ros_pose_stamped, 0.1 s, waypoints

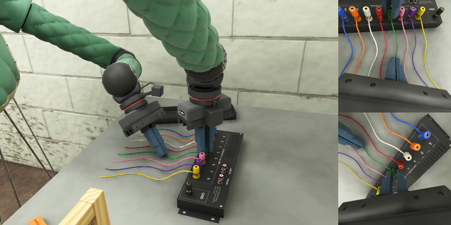R 634 -389 851, 0 -1 -100, 97 22 0, 12. L 545 -318 817, 35 -50 -80, -82 -57 0, 0. Camera 432 -906 1225, 21 87 -45, 96 -26 -6
right_pose: {position: {x: 0.6344, y: -0.3887, z: 0.8509}, orientation: {x: 0.623, y: 0.782, z: -0.001, w: 0.003}}
right_gripper: {position: 0.0118}
left_pose: {position: {x: 0.5455, y: -0.3181, z: 0.8167}, orientation: {x: 0.840, y: -0.438, z: 0.283, w: 0.148}}
left_gripper: {position: 0.0003}

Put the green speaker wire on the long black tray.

right_pose: {position: {x: 0.6337, y: -0.3872, z: 0.8506}, orientation: {x: 0.625, y: 0.780, z: 0.002, w: 0.003}}
right_gripper: {position: 0.0000}
left_pose: {position: {x: 0.5381, y: -0.3110, z: 0.8356}, orientation: {x: 0.839, y: -0.441, z: 0.282, w: 0.150}}
left_gripper: {position: 0.0001}
